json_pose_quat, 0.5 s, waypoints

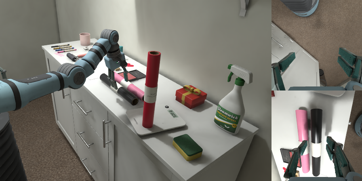R 534 -487 86, 17 -17 -97, -69 68 -24, 60. L 552 212 7, 0 0 -100, 0 100 0, 120. Camera -388 -675 570, 86 10 -49, 15 -99 5
{"right": {"position": [0.534, -0.487, 0.086], "rotation": [0.047, -0.381, 0.916, -0.112], "gripper": 0.060}, "left": {"position": [0.552, 0.212, 0.007], "rotation": [0.000, -0.001, -1.000, 0.000], "gripper": 0.120}}

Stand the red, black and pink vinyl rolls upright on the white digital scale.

{"right": {"position": [0.542, -0.495, 0.044], "gripper": 0.050}}
